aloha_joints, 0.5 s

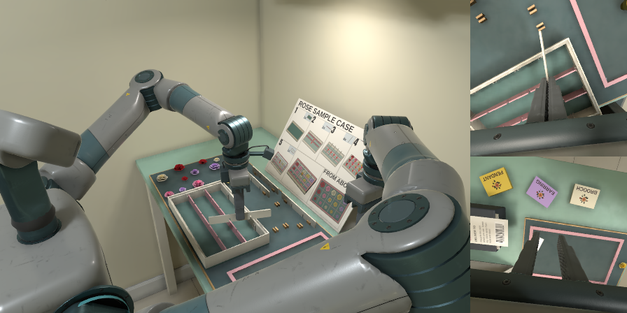R joints 131 36 -126 92 -58 81 -39, 627 -256 173, 0 0 -100, -99 13 0, 34. L joints 114 27 -102 113 -72 81 55, 518 78 93, 1 0 -100, -46 -89 -1, 2. Torso joints 529. Base. Camera 76 -582 727, 48 73 -49, 82 -57 -5
[1.984, 0.472, -1.788, 1.976, -1.254, 1.410, 0.965, 0.02, 2.283, 0.620, -2.193, 1.603, -1.013, 1.413, -0.679, 0.26, 0.529, 0.000, 0.000, 0.000]

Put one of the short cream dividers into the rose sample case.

[2.026, 0.485, -1.837, 2.119, -1.251, 1.333, 1.398, 0.00, 2.282, 0.620, -2.193, 1.603, -1.013, 1.412, -0.679, 0.26, 0.529, 0.000, 0.000, 0.000]
